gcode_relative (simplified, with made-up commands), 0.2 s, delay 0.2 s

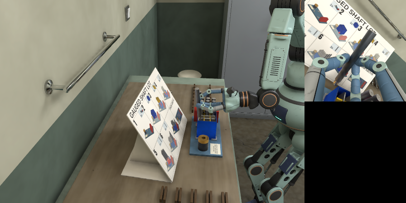R 529 169 213, 94 -32 -12, -30 -94 16, 7, tips 0 -21 146, 3 5 145, -7 5 144. Base. Camera 873 1107 750, -15 -87 -47, -98 18 -3

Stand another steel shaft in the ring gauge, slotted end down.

G91 G1 X-2.3 Y5.1 Z-17.1 A0.5 B-1.3 C-0.3 S16.3
